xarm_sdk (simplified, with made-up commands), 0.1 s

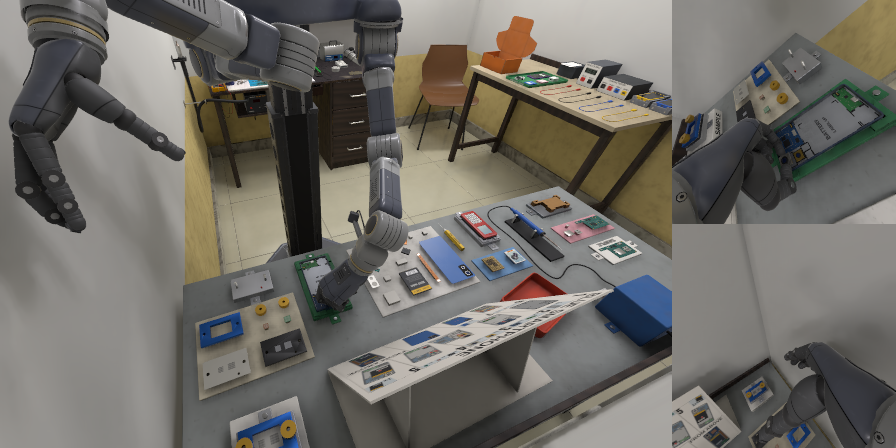R 614 -333 471, 38 43 -82, 58 -80 -15, 96, tips 15 -12 123, 21 106 124, 4 106 125, -13 107 122, -28 104 102. L 550 -66 22, -2 12 -99, -2 99 13, 6, tips 18 -32 106, 18 -61 108, 6 -45 64, -10 -41 58, -21 -41 52. Base. Camera 933 -218 654, -69 25 -68, 34 94 1
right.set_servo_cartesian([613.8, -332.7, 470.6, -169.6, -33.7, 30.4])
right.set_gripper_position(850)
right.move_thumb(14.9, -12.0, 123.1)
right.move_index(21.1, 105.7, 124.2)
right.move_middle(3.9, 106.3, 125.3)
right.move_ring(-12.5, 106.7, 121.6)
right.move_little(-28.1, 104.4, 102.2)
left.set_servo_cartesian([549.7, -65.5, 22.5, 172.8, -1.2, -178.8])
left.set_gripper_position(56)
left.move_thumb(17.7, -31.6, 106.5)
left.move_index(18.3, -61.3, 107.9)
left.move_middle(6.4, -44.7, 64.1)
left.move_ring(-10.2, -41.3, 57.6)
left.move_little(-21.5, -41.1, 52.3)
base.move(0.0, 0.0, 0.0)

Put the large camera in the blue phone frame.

right.set_servo_cartesian([613.3, -332.5, 470.9, -169.6, -33.7, 30.4])
left.set_servo_cartesian([548.9, -65.5, 16.6, 172.6, -1.7, -179.3])
left.set_gripper_position(0)
left.move_thumb(18.4, -35.9, 104.5)
left.move_index(19.0, -56.9, 105.9)
left.move_middle(6.4, -44.8, 64.1)
left.move_ring(-10.4, -41.5, 57.5)
left.move_little(-20.7, -40.3, 52.7)
base.move(0.1, 0.0, 0.0)
